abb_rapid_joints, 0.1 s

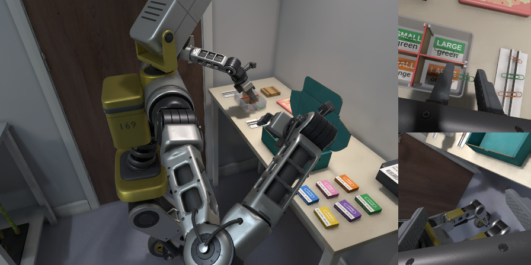R joints -11 76 32 126 -51 78 -4, 317 -234 286, 14 78 -61, 69 -52 -51, 110. L joints 63 70 -77 111 -129 59 53, 499 335 82, 54 4 -84, 7 -100 0, 30. Torso joints 381. Base. Camera -12 -759 720, 17 80 -58, 97 -24 -4
T_ROB_R: MoveAbsJ [-10.7,76.0,32.2,126.2,-51.4,77.7,-4.2], vmax, fine, tool0;
T_ROB_R: g_MoveTo 110.0;
T_ROB_L: MoveAbsJ [63.1,70.4,-77.1,110.7,-128.7,59.4,53.2], vmax, fine, tool0;
T_ROB_L: g_MoveTo 30.2;
Set_torso [380.8];
Set_base [0.0,0.0,0.0];

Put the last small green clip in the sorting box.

T_ROB_R: MoveAbsJ [-10.6,76.2,32.3,126.1,-51.2,77.7,-4.1], vmax, fine, tool0;
T_ROB_L: MoveAbsJ [67.0,71.3,-79.1,100.3,-118.7,56.0,40.4], vmax, fine, tool0;
T_ROB_L: g_MoveTo 26.2;
Set_torso [379.8];
Set_base [-0.1,0.0,0.0];
